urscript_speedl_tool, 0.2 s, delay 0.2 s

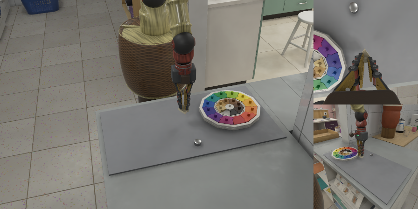R 63 825 1081, -1 100 0, -99 -1 -11, 10. Base. Camera 922, -3 60 80, 100 6 0

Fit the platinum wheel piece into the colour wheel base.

speedl(in_tool([0.032, -0.266, 0.004, 0.00, 0.01, -0.48]), a=5)
rq_move(242)
set_base([0.000, 0.000, 0.00])
